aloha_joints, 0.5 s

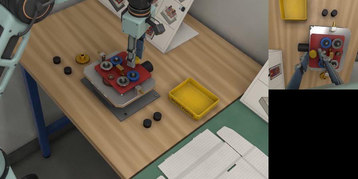R joints -11 32 -1 81 1 67 74, 578 98 115, 0 0 -100, -90 -43 -1, 36. Torso joints 284. Base. Camera 56 -583 939, 40 52 -75, 83 -56 6
[-0.187, 0.553, -0.017, 1.410, 0.014, 1.173, 1.296, 0.26, 0.284, 0.000, 0.000, 0.000]

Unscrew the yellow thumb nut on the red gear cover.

[-0.329, 0.561, -0.228, 1.413, 0.134, 1.174, 2.362, 0.26, 0.284, 0.000, 0.000, 0.000]
